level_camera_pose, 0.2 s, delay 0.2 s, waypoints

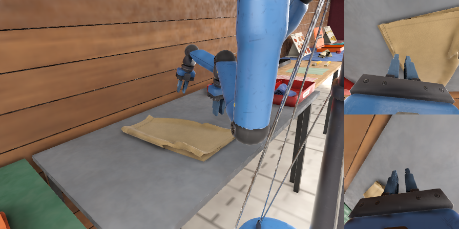R 24 335 1249, -31 94 14, 94 27 22, 22. L 168 346 897, -8 97 21, -91 2 -42, 18. Base. Camera 458, -3 36 93, 100 8 0
R506584562469594514594527522022 L542586474492597521409502458018 B500500500

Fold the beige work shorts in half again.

L542586475493598520409502458018 B524542430
